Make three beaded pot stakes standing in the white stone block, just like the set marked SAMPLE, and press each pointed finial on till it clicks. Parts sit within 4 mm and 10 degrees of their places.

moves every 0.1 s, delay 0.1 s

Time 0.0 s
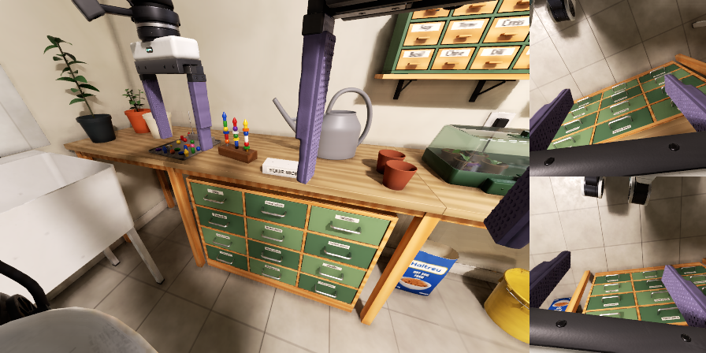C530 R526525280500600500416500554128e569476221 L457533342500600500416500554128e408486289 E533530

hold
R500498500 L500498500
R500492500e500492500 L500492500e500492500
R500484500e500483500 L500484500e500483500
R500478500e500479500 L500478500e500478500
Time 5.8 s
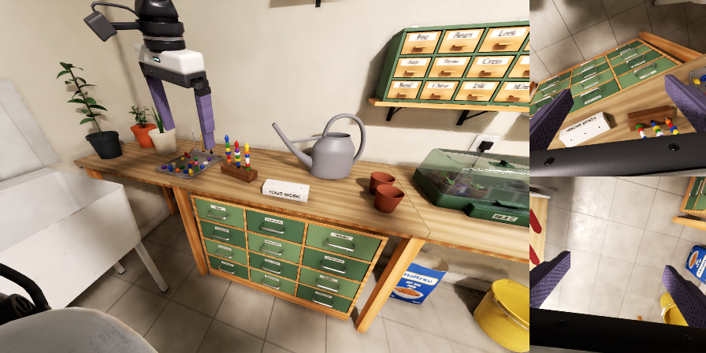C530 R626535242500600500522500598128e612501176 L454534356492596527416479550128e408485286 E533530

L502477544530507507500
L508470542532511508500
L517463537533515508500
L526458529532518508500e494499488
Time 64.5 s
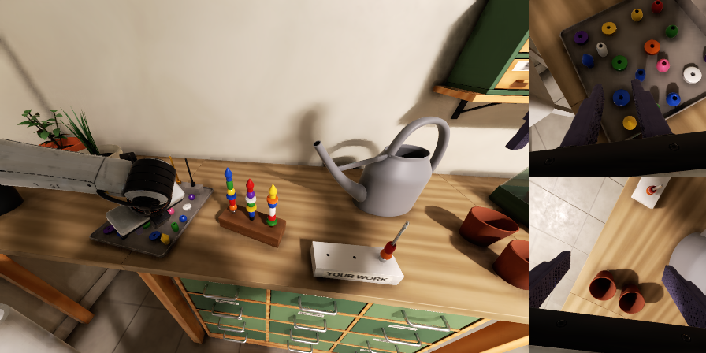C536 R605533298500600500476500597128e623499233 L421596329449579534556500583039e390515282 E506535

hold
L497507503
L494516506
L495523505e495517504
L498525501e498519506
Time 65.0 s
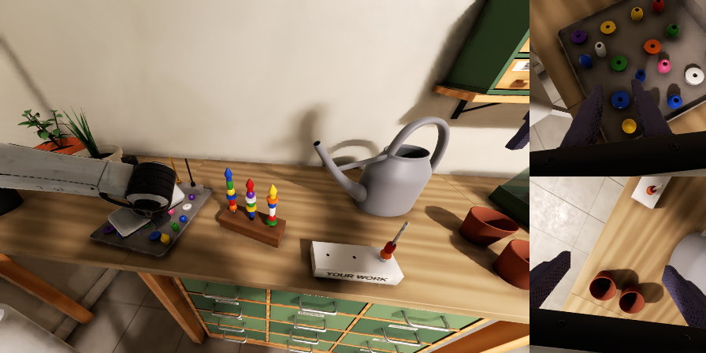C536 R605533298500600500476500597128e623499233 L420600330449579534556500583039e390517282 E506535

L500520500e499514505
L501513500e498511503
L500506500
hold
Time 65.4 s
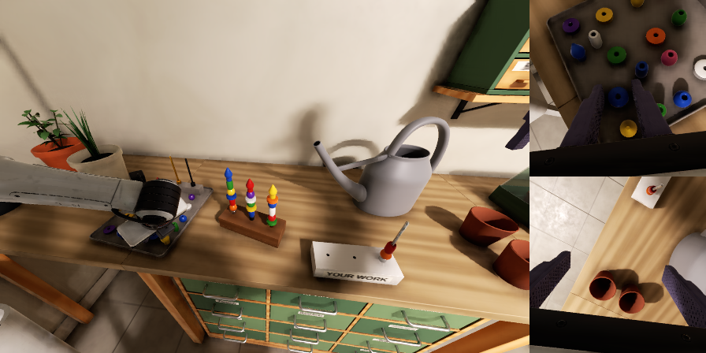C536 R605533298500600500476500597128e623499233 L420608330449579534556500583039e390524285 E506535

L500500500
L501500500500500500461
hold
L500500500
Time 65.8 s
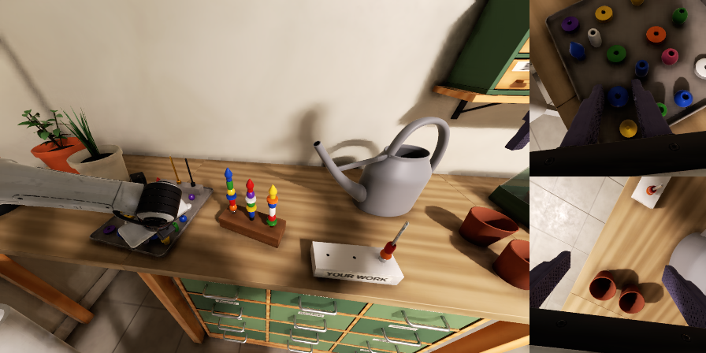C536 R605533298500600500476500597128e623499233 L420609330449579535556500583039e390525285 E506535

hold
hold
hold
L500498500
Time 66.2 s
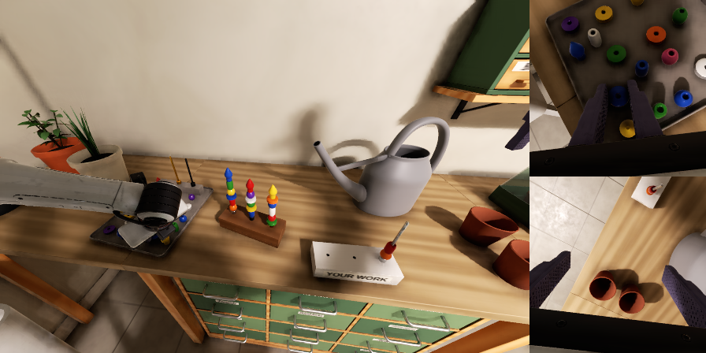C536 R605533298500600500476500597128e623499233 L420609330449579535556500583028e390525285 E506535

L500491500
L500481500
L502471499
L504466497
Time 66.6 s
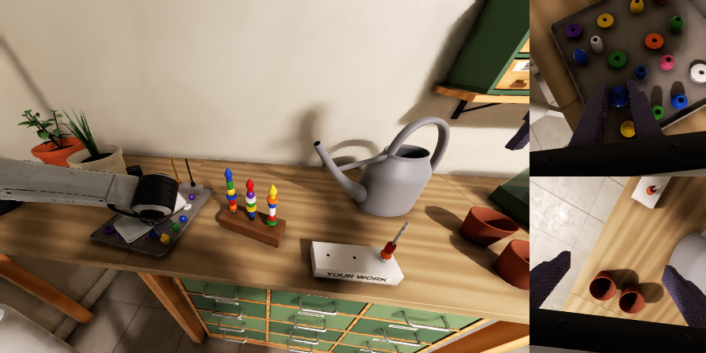C536 R605533298500600500476500597128e623499233 L420603330449579535556500583028e389523284 E506535

L504470497
L503479498500500500500e500488495
L501490499
hold
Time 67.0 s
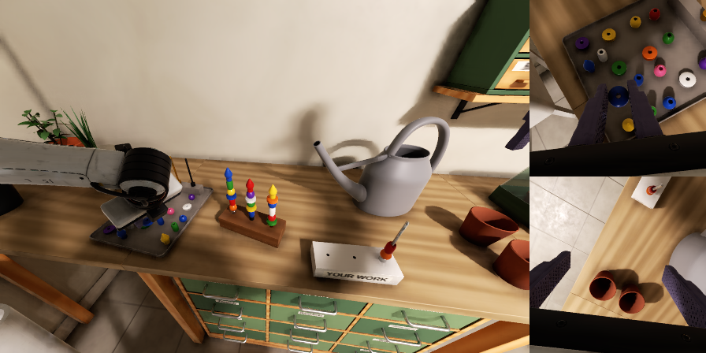C536 R605533298500600500476500597128e623499233 L421591329449579535556500583028e388518281 E506535

L500500500
hold
L501499500
L504496500500503500500
L509491500500506500500
L516484499500509500500
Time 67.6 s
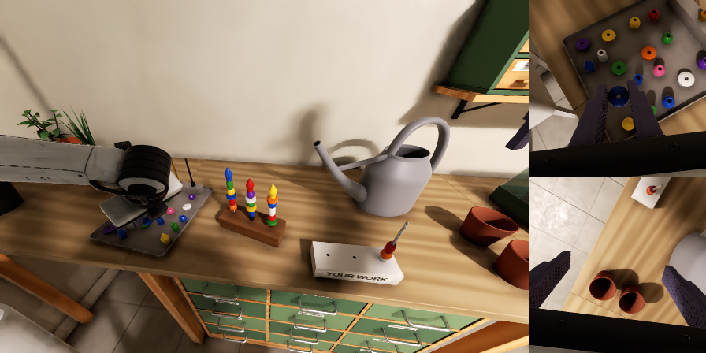C536 R605533298500600500476500597128e623499233 L422590329450579536558500582028e388517280 E506535

L522478498500512500500
L527473497500515500500
L530470497500517500500
L531470497500517500500
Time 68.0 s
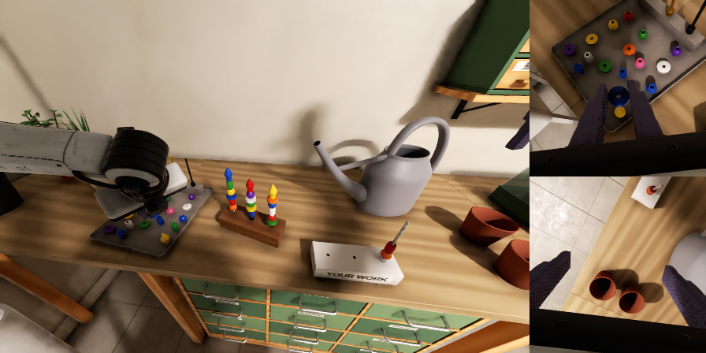C536 R605533298500600500476500597128e623499233 L431581328457579544571500570028e389513280 E506535

L532471496499517500500e507483496
L533473496499518500500e507483496
L534475496500518500500e507486497
L535478496500518500500e508489499
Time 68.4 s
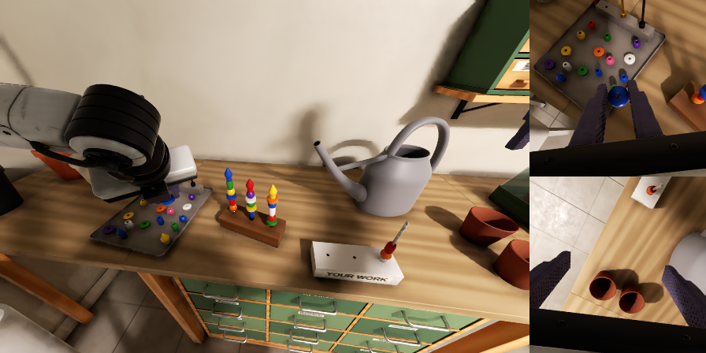C536 R605533298500600500476500597128e623499233 L446568327470579554588500548028e392506278 E506535

L536480496500518499500e509490499
L537482495500517499500
L538484494500517500500
L540487494500518500500
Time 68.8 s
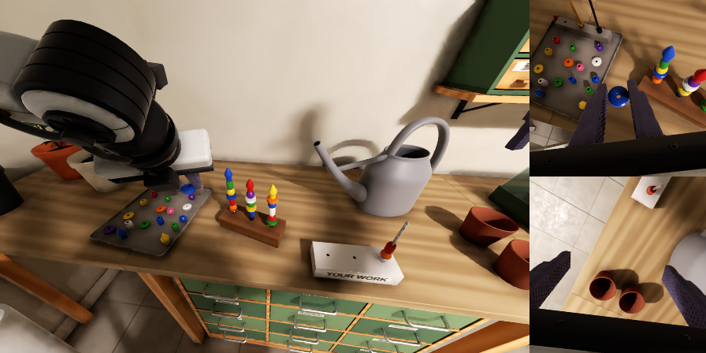C536 R605533298500600500476500597128e623499233 L462559325486579560597500523028e397501278 E506535

L541490494500518499500
L542492494500518499500
L542494493500518500500e516494506
L543496492500518500500e517495507
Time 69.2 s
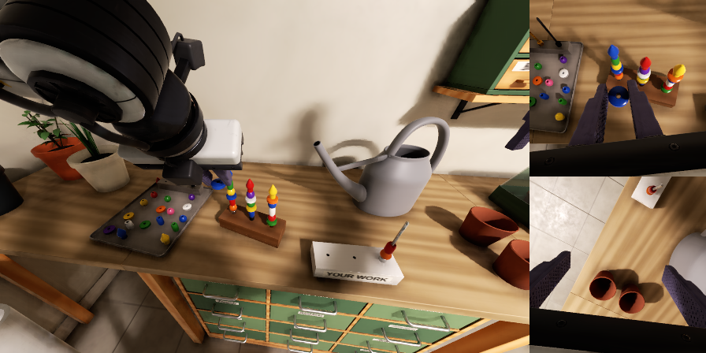C536 R605533298500600500476500597128e623499233 L480554322502579562600500496028e403498281 E506535

L544497492500518499500e518498509
L545500492500518499500e519500510
L545502492500518499500e520501511
L545502491500518499500
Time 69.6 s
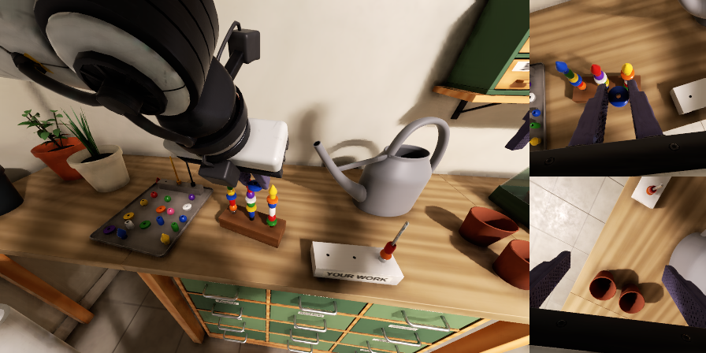C536 R605533298500600500476500597128e623499233 L499553318519579559595501469028e412496285 E506535

L544502491500518499500
L544504491500518500500
L544505491500518500500
L544505491500518499500
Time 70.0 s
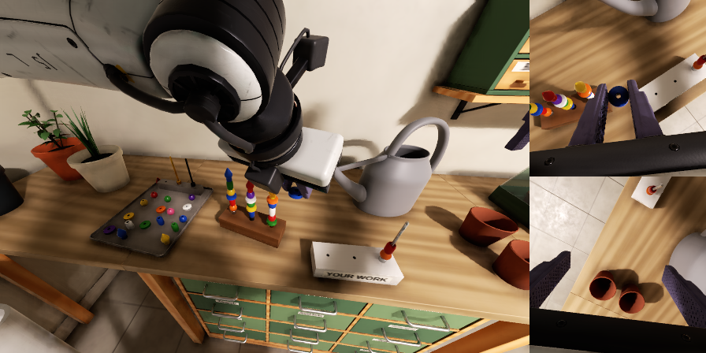C536 R605533298500600500476500597128e623499233 L519555314534579551583501444028e422498290 E506535

L543506491500518499500e522508509
L543507490500518499500
L543508490500517499500
L542509490500517499500
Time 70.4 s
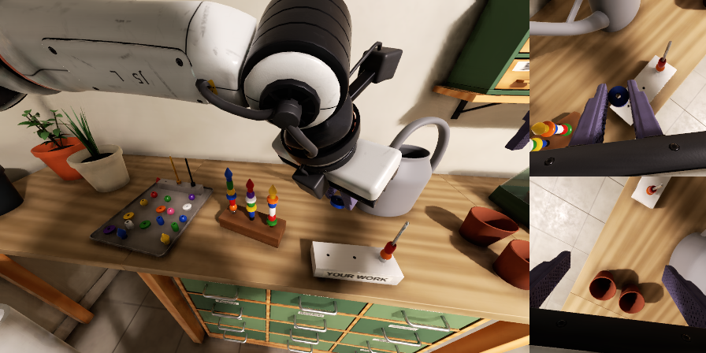C536 R605533298500600500476500597128e623499233 L539557310546579540565500424028e433502295 E506535

L541509490500518499500
L537509491500516499500
L530508493500513500500
L522506495500509500500
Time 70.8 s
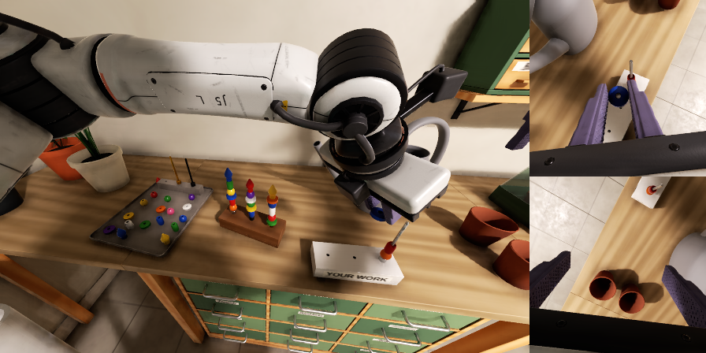C536 R605533298500600500476500597128e623499233 L557561306555579526543500410028e445509299 E506535

L514503497500506499500
L506501498
hold
hold
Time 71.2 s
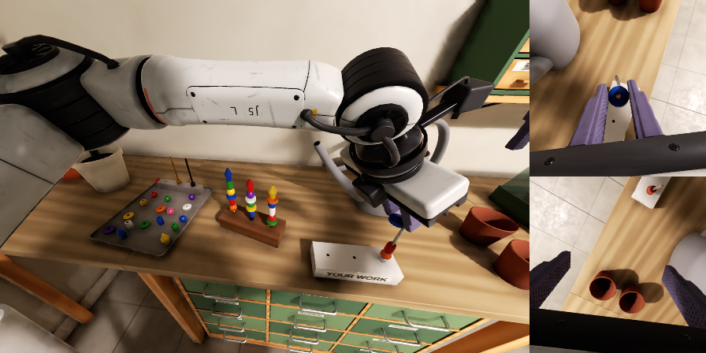C536 R605533298500600500476500597128e623499233 L563563304558579521534500406028e450512300 E506535

hold
L509501504
L518502507
L520503507
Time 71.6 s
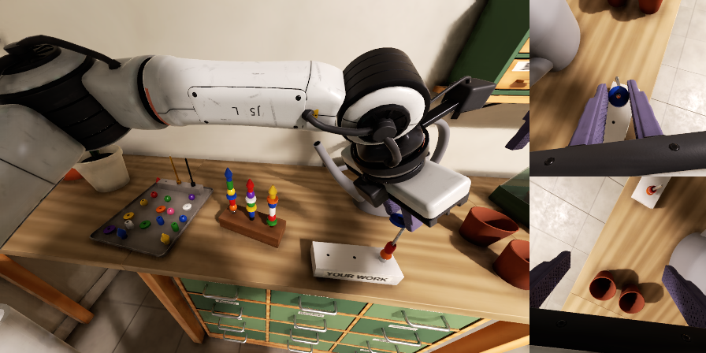C536 R606533298500600500476500597128e623499233 L565563305558579521534500406028e451512300 E506535

L517502506501500500500
L510503504
L504505502
L500507501
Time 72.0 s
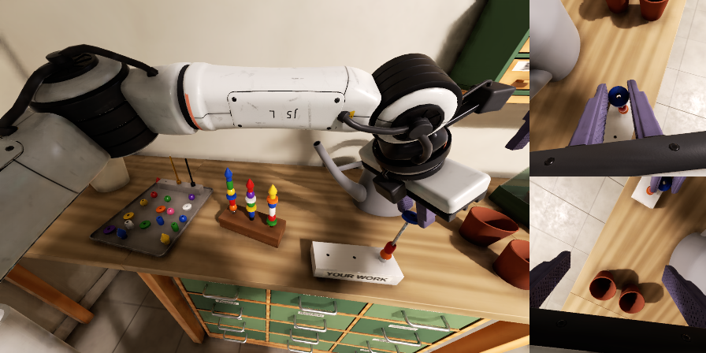C536 R605533298500600500476500597128e623499233 L572564307558579521534500406028e458514299 E506535

L499508500
L500511500
L500515499
L500522499
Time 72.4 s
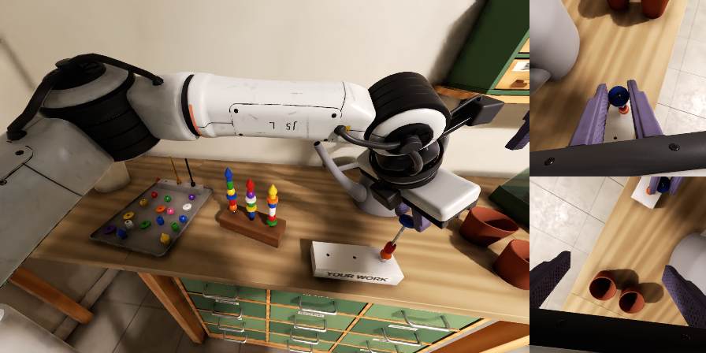C536 R605533298500600500476500597128e623499233 L572568308558579521534500406028e458515300 E506535

L500526500
L500526500e501507502
L499523500
L499517500
